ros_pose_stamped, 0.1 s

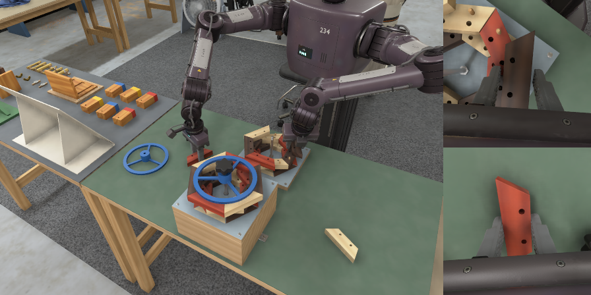R 591 -149 16, 0 0 -100, -13 -99 0, 32. L 355 114 74, -28 -29 -91, -71 70 -1, 40. Base. Camera 1103 593 822, -49 -58 -65, -73 68 -5
right_pose: {position: {x: 0.5915, y: -0.1493, z: 0.0156}, orientation: {x: -0.998, y: 0.067, z: 0.001, w: 0.000}}
right_gripper: {position: 0.0321}
left_pose: {position: {x: 0.3553, y: 0.1141, z: 0.0742}, orientation: {x: 0.378, y: -0.902, z: 0.083, w: 0.190}}
left_gripper: {position: 0.0403}
base: {forward: 0.0000, left: 0.0000, turn_left: 0.000}

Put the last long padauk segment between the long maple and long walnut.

right_pose: {position: {x: 0.5920, y: -0.1500, z: 0.0152}, orientation: {x: -0.998, y: 0.067, z: 0.001, w: 0.000}}
right_gripper: {position: 0.0000}
left_pose: {position: {x: 0.3552, y: 0.1140, z: 0.0734}, orientation: {x: 0.378, y: -0.902, z: 0.082, w: 0.190}}
left_gripper: {position: 0.0430}
